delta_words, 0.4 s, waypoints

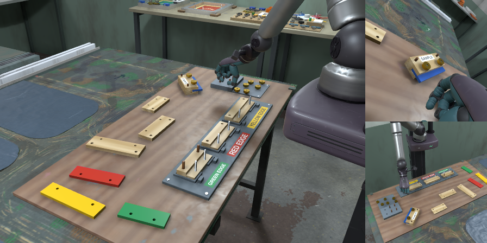R 176 525 1219, -5 100 6, -70 -7 71, 8, tips 17 30 107, 18 64 108, 6 43 74, -10 40 66, -21 39 59. Base. Camera 602, 1 50 87, 100 -1 0

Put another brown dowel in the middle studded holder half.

R right 52 down 10 away 154 tipnear 1 cw 11 close 1t500500500i500500500m500500500r500500500l500500499 B500500500
